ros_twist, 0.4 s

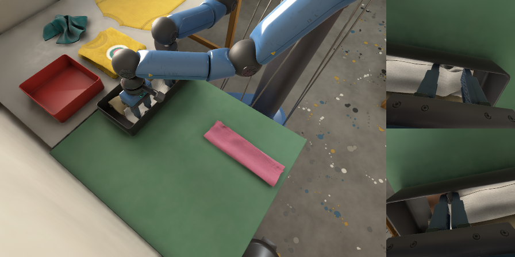R 442 -32 847, 0 0 -100, 88 47 0, 10. L 577 44 846, 1 0 -100, 88 47 1, 41. Base. Camera 600 497 1503, -21 -42 -88, -91 42 1

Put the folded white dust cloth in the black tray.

right_twist: {linear: {x: 0.002, y: -0.003, z: 0.033}, angular: {x: 0.00, y: 0.00, z: 0.00}}
right_gripper: {position: 0.008}
left_twist: {linear: {x: 0.000, y: 0.000, z: 0.000}, angular: {x: 0.00, y: 0.00, z: 0.00}}
left_gripper: {position: 0.041}
cmd_vel: {linear: {x: 0.000, y: 0.000}, angular: {z: 0.000}}
